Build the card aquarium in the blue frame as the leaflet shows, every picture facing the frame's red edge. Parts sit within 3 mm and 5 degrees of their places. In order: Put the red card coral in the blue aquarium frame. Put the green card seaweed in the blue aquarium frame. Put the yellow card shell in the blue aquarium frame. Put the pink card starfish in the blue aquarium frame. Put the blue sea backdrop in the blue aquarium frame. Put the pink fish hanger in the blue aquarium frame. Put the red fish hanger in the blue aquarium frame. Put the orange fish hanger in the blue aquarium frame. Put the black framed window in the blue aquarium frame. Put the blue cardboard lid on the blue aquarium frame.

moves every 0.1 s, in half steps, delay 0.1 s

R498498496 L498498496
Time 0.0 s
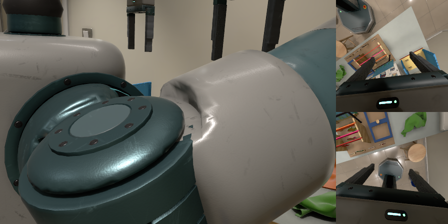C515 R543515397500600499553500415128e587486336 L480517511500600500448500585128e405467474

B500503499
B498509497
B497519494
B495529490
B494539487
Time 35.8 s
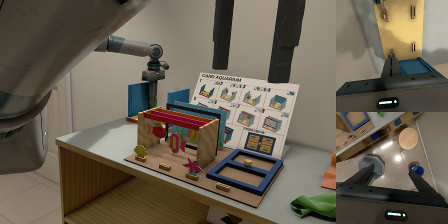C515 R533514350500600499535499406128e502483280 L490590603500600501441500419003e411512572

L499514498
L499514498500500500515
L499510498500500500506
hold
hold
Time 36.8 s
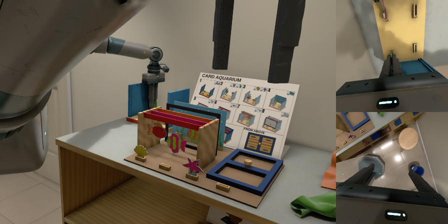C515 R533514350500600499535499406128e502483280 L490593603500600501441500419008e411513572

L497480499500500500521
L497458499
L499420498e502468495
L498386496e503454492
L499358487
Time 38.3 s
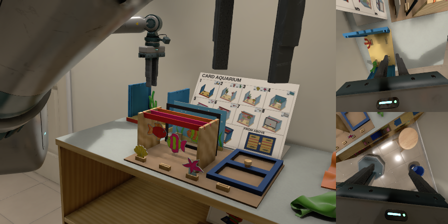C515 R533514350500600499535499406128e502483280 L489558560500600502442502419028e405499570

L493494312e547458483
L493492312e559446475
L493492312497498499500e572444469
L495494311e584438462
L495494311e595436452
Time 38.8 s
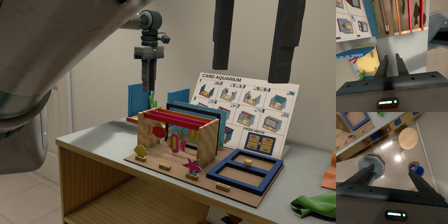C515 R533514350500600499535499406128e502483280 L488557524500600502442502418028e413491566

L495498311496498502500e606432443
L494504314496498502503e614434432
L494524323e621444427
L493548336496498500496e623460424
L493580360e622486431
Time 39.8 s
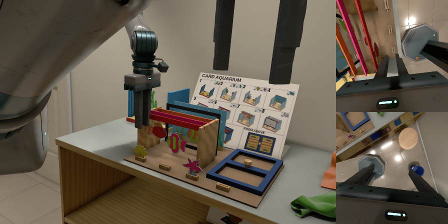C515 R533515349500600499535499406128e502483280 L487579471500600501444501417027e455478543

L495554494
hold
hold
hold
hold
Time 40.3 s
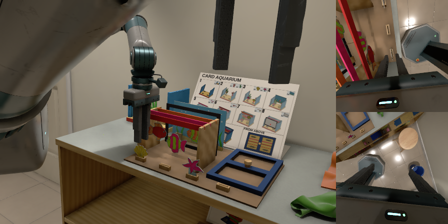C515 R533515350500600499535500406128e502483280 L487588470500600500444500417027e461485542

hold
hold
hold
L497500503
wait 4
L498510501
L498520501
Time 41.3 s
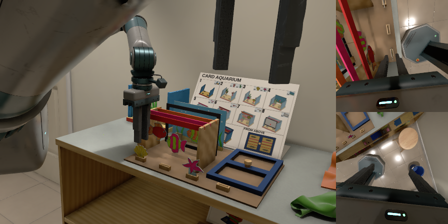C515 R533515350500600499535500406128e502483280 L487588470500600500444500417027e461485543

L498536501
L498542501
L498542501
L498534501e515520495
hold
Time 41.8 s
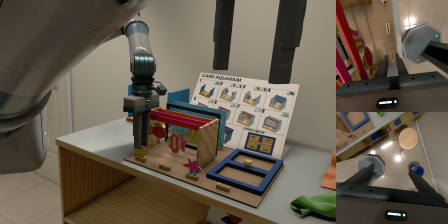C515 R533515350500600499535500406128e502483280 L487594470500600500444500417027e464489543

L496510502
hold
L496500502500500500474
hold
hold
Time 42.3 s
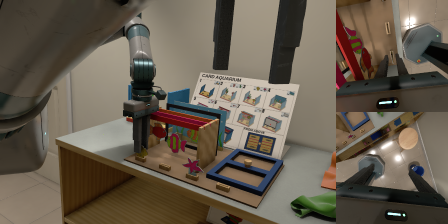C515 R533515350500600499535500406128e502483280 L487597470500600500444500417015e465490542

hold
hold
hold
L498482501
L498460501
L498422501
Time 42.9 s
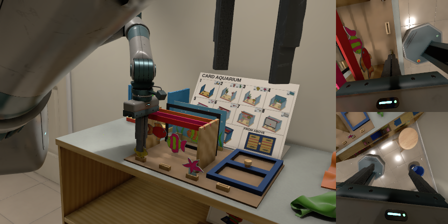C515 R533515350500600499535500406128e502483280 L487597470500600500444500417002e465490542

L498388501e452432502
L498354501e435416501
L498336505e424414502
L501332526e410428515
L504340553e403450529
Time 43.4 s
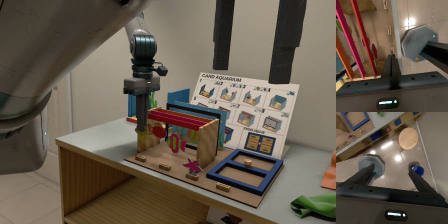C515 R533515350500600499535500406128e502483280 L487576470501600500444500417002e455478543

L513368595500502500500e395484550
L518400630e397514563
L522436659e402538569
L524462674501502502500e412552567
L525478680e424556559
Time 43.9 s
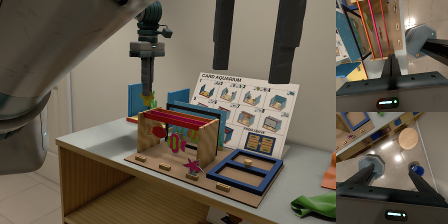C515 R533515350500600499535500406128e502483280 L490551488501600499443500418002e435474552

L527484684503502501500e433556550
L527486684e444552541
L527488684504502500500e455544532
L527488684e465538525
L527490684503502501500e478534519
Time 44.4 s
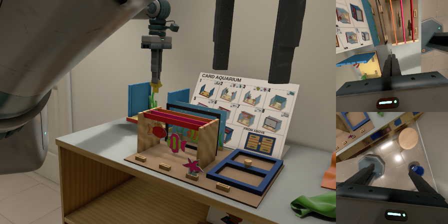C515 R533515350500600499535499406128e502483280 L496547522500600499442499419002e421484562

L527504679e490534516
L525526669503502501500e498536514
L521566642e502542514
L514600608
L507628569
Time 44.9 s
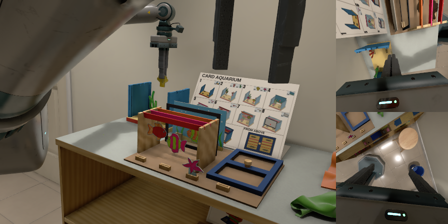C515 R533514350500600499535499406128e502483280 L502549554500600498441499420002e418491566

L504644538504500498500
L499648516
L498642505e506552513
L498616501
L497588499
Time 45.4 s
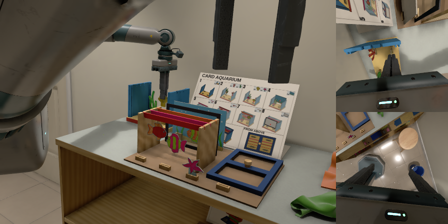C515 R533514350500600499535499406128e502483280 L503575563500600500441500420002e419503569

L497552499
L497526499
L497508499
hold
hold
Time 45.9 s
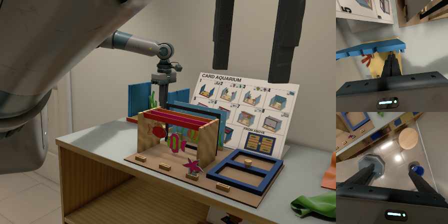C515 R533514350500600499535499406128e502483280 L503587563500600500441500420002e419506570

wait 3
L499496498
hold
hold
L499500498
L499506498
L499510498
L499514498
L497514499
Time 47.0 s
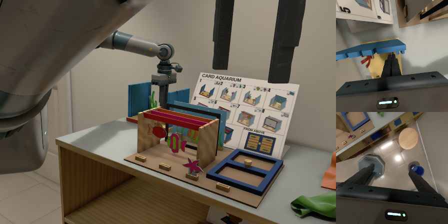C515 R533514350500600499535499406128e502483280 L504588563500600500441500420002e419507570

L497514499
L497514499
L497514499
L497514499
L498514501
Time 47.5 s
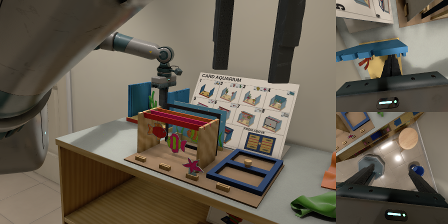C515 R533514350500600499535499406128e502483280 L504591563500600500441500420002e420508570

L498512501500500500514
L499508498500500500507
L499504498
hold
hold
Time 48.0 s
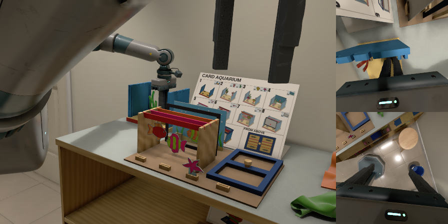C515 R533514350500600499535499406128e502483280 L504593563500600500441500420009e420509570

hold
L497482499500500500520
L497460499
L497420499e498470495
L499386498e494456492
L501354497e496442486
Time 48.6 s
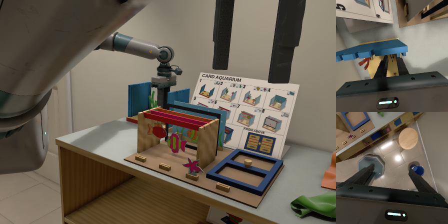C515 R533514350500600499535499406128e502483280 L503589563500600500441500420029e419507570

L500340491e501438484
L505350467e509438481
L510374436e523442478
L520416394e539450475
L526452360500500500503e555454471
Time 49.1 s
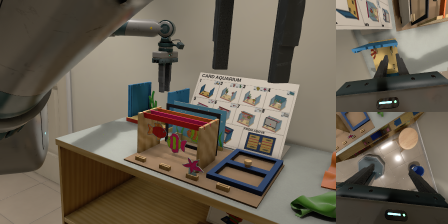C515 R533514350500600499535499406128e502483280 L504561559501600500441500420029e419496567

L533478337500498500500e570458466
L535490326500498500496e578458460
L536494323e588458453
L535498321e594458446
L533498322498498501500e600458439
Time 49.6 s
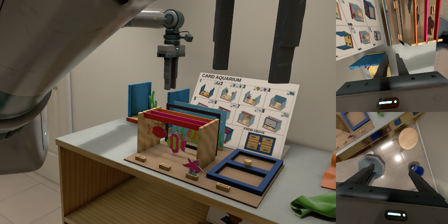C515 R533514350500600499535499406128e502483280 L511555530500600501441501419028e431487561

L534498320e603460431
L534498320e607462420
L534500320497498499503e607464412
L535500321e608468404
L533498322497498499496e607470396
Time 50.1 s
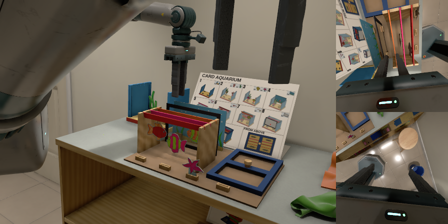C515 R533515350500600499535499406128e502483280 L518555496500600501442501418031e451479547

L533498322e604472386
L534500324
L533514331
L531536343499498498500
L524570370
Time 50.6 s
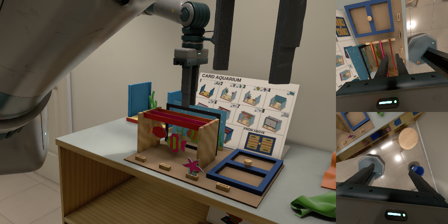C515 R533515349500600499535499406128e502483280 L524555461500600501443501418027e470473525

L517600402e574542422
L510622440e562556452
L504628470497500499500e549562473
L501612488
L498584496
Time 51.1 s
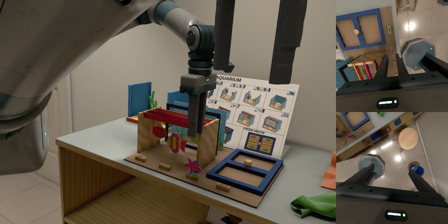C515 R533515349500600499535500406128e502482280 L528573442500600501444501417027e484480510

L497550499
L496524500
hold
hold
hold
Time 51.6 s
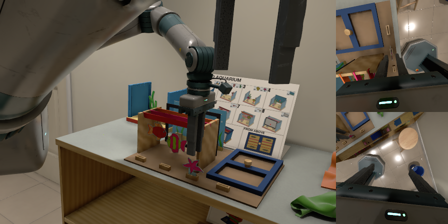C515 R533515350500600499535500406128e502483280 L528585441500600500444500417027e487486509

L499498503
hold
hold
L497498503
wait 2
L497512503
L499528503
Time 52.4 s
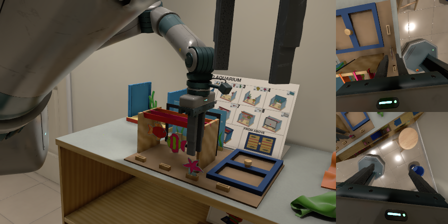C515 R533515350500600499535500406128e502483280 L528585442500600500444500417027e487486510

L499550503
L499562503
L499558503
L496546502
L496528502
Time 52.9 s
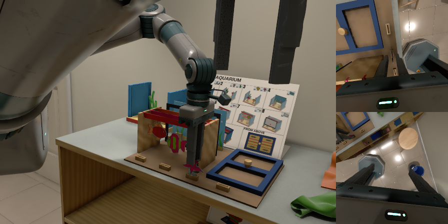C515 R533515350500600499535500406128e502483280 L529593442500600500444500417027e490491510

hold
hold
L498500501500500500473
L498498501
hold
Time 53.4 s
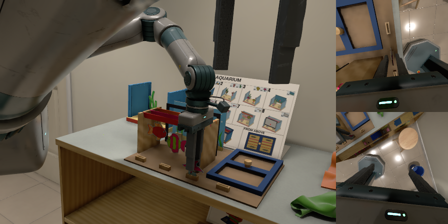C515 R533515350500600499535500406128e502483280 L528597442500600500444500417025e490493509

hold
hold
hold
L498480501
L498458501
L498418501e479452503
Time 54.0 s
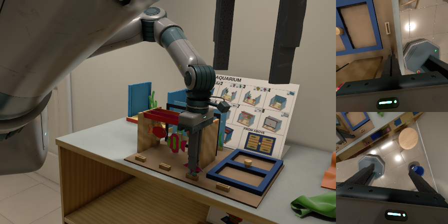C515 R533515350500600499535500406128e502483280 L528597442500600500444500417003e490493509

L497380503
L495348509
L491332519
L481332546
L469344576e421430558
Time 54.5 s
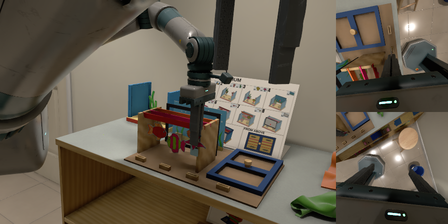C515 R533515349500600499535500406128e502482280 L528575443500600500444500417003e484481511

L454376611e407448586
L443410640501502502500e399470606
L437450661e394498619
L435478670501502502500e390518625
L433498676e387532622
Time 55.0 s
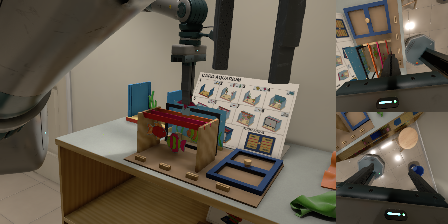C515 R533515350500600499535500406128e502482280 L521552464501600500443500418003e466471528

L431506677e382538618
L431508677e378544609
L432510678503502501500e376548599
L434510678e376556590
L432510678e376558579
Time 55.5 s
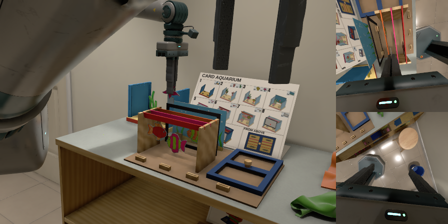C515 R533515350500600499535500406128e502483280 L509552497501600499443500418003e443478551

L431510677e378560569
L433510676501502502500e382560559
L433510676e386560550
L434510678e396560541
L433512676503502501500e403560533
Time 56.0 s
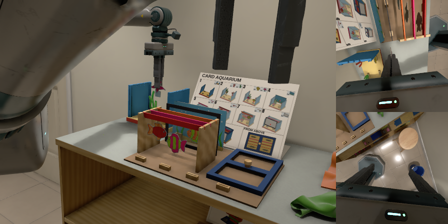C515 R533514350500600499535500406128e502483280 L497554531500600499441499419003e418490565

L433516676e413558527
L436530668e424560522
L440548657e435556517
L448576636e451556514
L457600612e461554511
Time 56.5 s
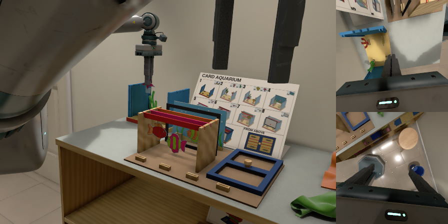C515 R533514350500600499535499406128e502483280 L485558564500600499441499419003e400502571

L469620582e474552510
L477628556e484544507
L486612533
L492588517
L496552506
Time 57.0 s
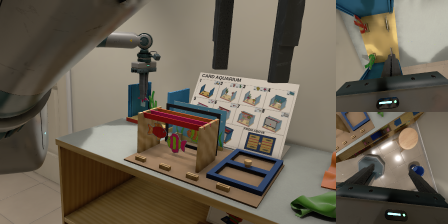C515 R533514350500600499535499406128e502483280 L479580581499600500441499419003e395511573

hold
hold
hold
hold
L499498498
hold
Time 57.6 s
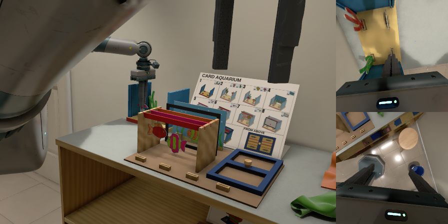C515 R533514350500600499535499406128e502483280 L479587582500600500441500419003e394513573

L500498496
hold
hold
L498498496
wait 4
L499502498
L499506498
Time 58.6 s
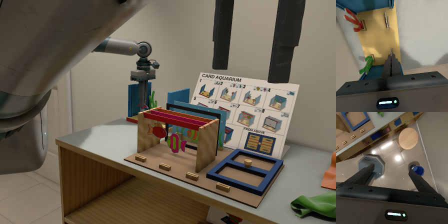C515 R533514350500600499535499406128e502483280 L479587581500600500441500419003e394513573

L498512496
L498512496
L497514499
L497514499
L497514499
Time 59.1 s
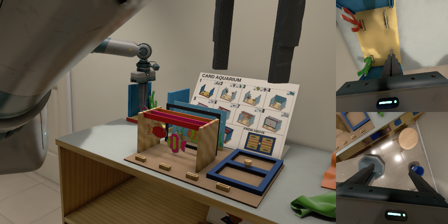C515 R533514350500600499535499406128e502483280 L479589581500600500441500419003e394514573

L497514499
L499514498
L499512498500500500514
L499510498500500500507
hold
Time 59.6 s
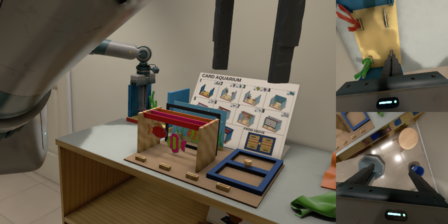C515 R533514350500600499535499406128e502483280 L479592581500600500441500419016e394515573

hold
hold
hold
L499480498500500500519
L500456496
L507416490
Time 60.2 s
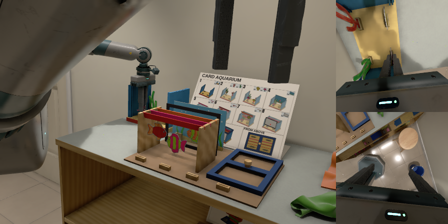C515 R533514350500600499535499406128e502483280 L479593581500600500441500419021e395515573

L517384479
L535362457e538444491
L558356434e562428487
L579372409e584420481
L597396390500498500503e606420476
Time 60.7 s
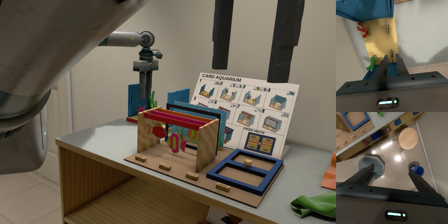C515 R533514350500600499535499406128e502483280 L483573576500600500441500419028e398508572

L609426373e620426469
L617448365500498500495e630434462
L621462361500498500500e637438453
L623466360e640444445
L623470360499498498500e643452437
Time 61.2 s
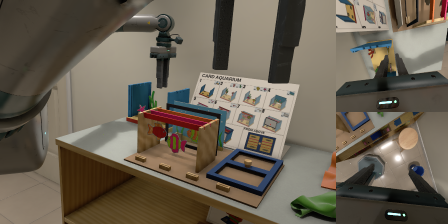C515 R533514350500600499535499406128e502483280 L504557553500600501442500419026e420494566

L622470358499498498500e641458429
L620474359e639460419
L618480365499498498503
L603508383499498498500
L580536406499498498495
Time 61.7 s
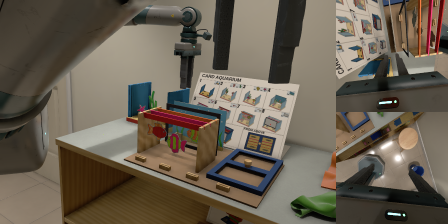C515 R533515350500600499535499406128e502483280 L528552526499600501443500418029e447484552

L550556440
L525560469
L510544489
L501524497
hold
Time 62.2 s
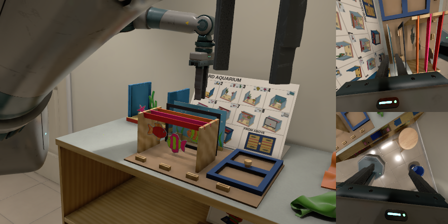C515 R533515350500600499535499406128e502483280 L539561514499600500444500417024e460487545

hold
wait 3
L496498502
L495498504
hold
hold
